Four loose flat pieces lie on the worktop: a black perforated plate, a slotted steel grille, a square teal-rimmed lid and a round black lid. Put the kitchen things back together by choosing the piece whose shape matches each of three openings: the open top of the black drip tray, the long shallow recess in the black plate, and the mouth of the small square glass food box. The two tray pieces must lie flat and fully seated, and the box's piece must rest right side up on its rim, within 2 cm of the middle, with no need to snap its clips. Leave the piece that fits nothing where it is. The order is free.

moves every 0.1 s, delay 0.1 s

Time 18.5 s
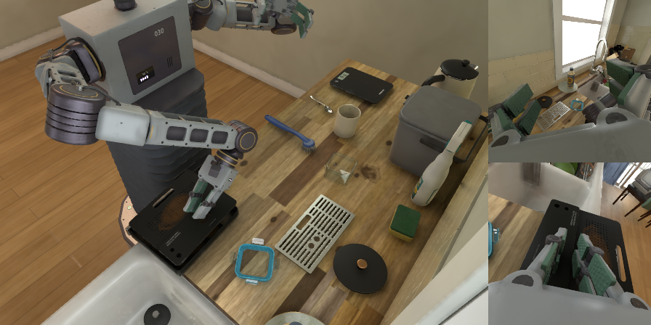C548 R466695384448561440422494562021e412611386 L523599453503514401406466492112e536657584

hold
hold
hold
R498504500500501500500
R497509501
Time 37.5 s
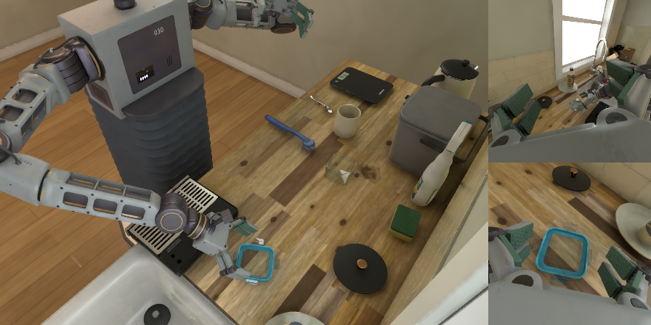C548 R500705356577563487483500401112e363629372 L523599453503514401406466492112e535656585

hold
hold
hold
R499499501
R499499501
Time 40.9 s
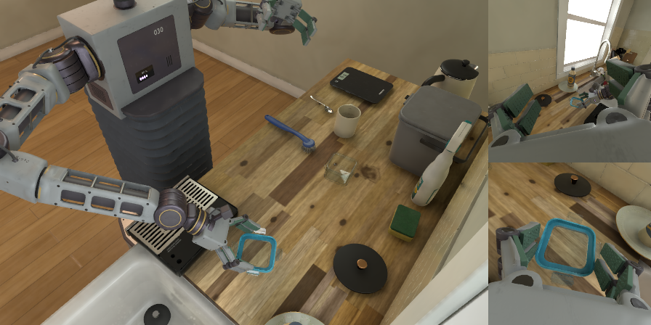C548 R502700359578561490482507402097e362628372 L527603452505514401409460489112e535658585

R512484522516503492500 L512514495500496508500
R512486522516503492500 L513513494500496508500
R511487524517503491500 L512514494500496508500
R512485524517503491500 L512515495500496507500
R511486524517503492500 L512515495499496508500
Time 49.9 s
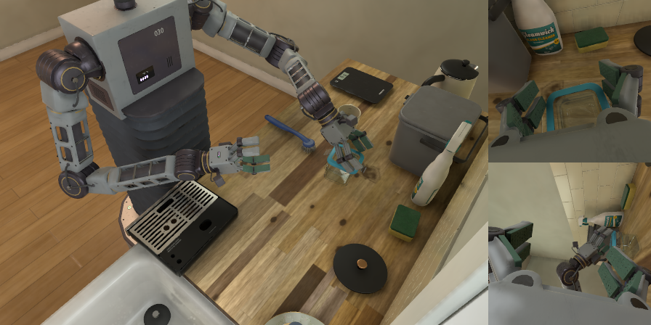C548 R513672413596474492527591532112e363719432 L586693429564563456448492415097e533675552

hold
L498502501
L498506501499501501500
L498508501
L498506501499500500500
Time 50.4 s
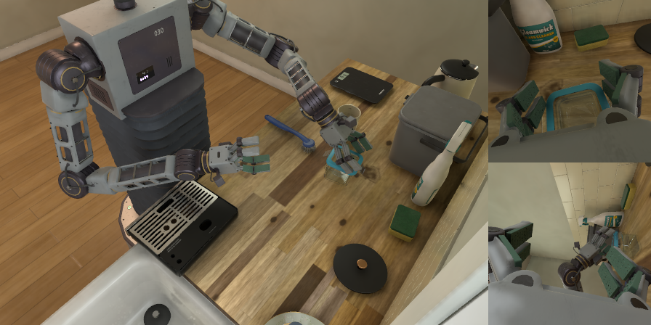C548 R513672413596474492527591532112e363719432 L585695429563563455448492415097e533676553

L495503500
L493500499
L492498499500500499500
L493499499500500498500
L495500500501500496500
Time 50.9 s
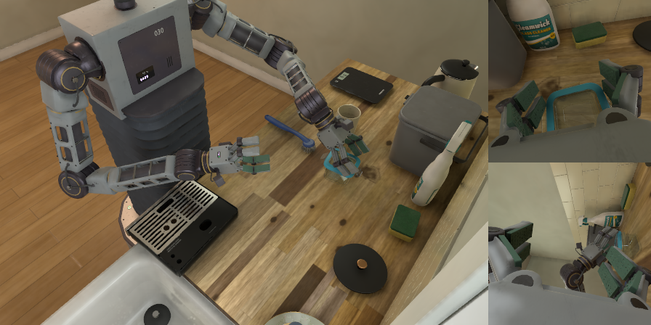C548 R513672413596474492527591532112e363719432 L583697429563563455448491415097e532677553

L496500500502500494500e501497498
L497501500502500494500e505491499
L498501500501500495500e506488501
hold
hold
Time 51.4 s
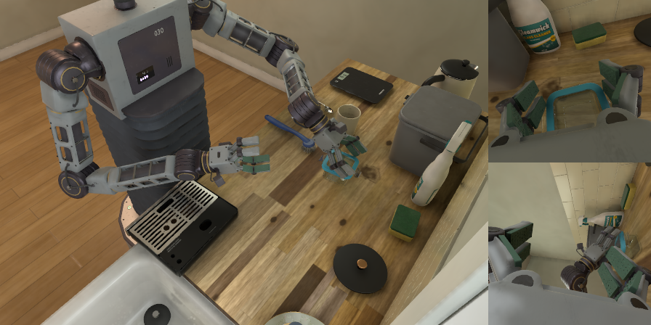C548 R513672413596474492527591532112e363719432 L582698428569558456448498415097e533675554

L499501501
hold
L499501501500500500515
hold
hold
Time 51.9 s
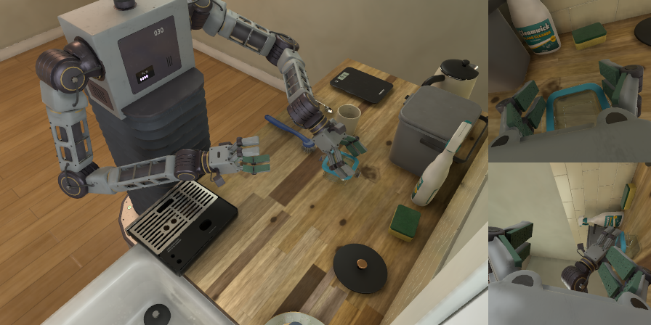C548 R513672413596474492527591532112e363719432 L582698428569558456447498415099e534674554

hold
L499495500
L498485501
L497473501
L494466504
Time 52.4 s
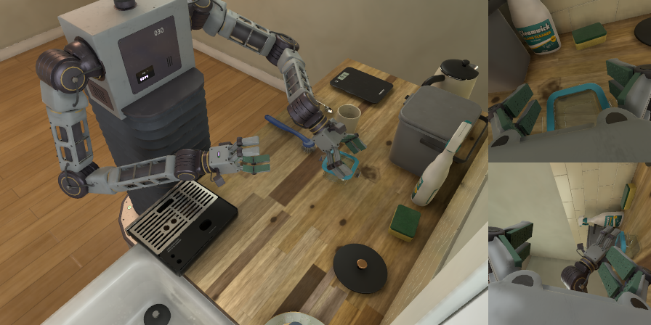C548 R513672413596474492527591532112e363719432 L582696428569557456447498415112e534674554

L489465507
L484467510
L482469512e505489505
L481473512
L483476511
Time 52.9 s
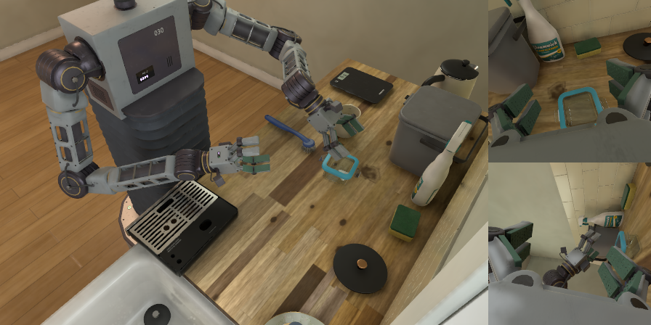C548 R513672413596474492527591532112e363719432 L576679432569557456447498415112e536669556

L489485506
L496494502
hold
hold
hold
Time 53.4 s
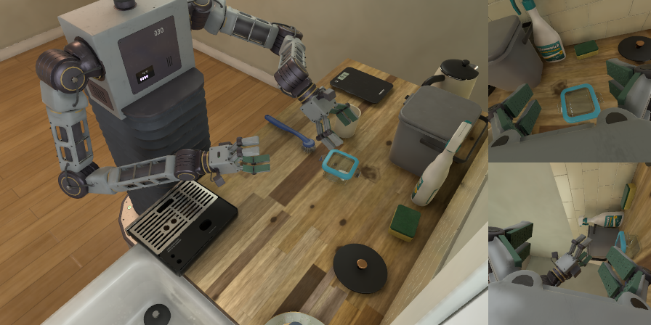C548 R513672413596474492527591532112e363719432 L571673435569557456447498415112e537667557

L499498501
hold
hold
hold
hold
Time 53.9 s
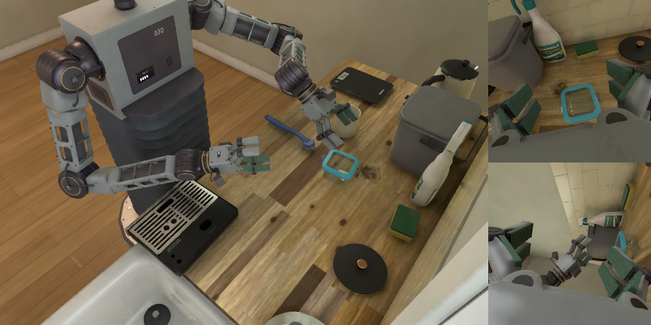C548 R513672413596474492527591532112e363719432 L571673435569557456447498415112e537666557

hold
hold
hold
hold
hold
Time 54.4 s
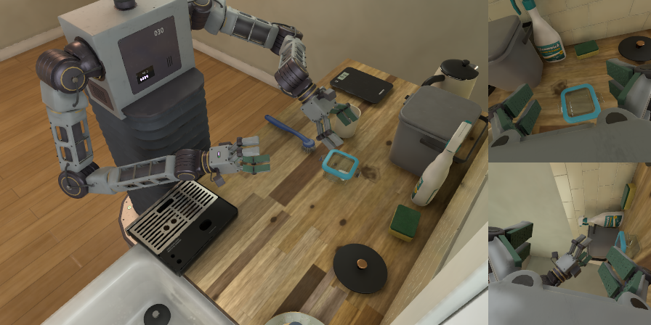C548 R513672413596474492527591532112e363719432 L571673435569557456447498415112e537667557

done
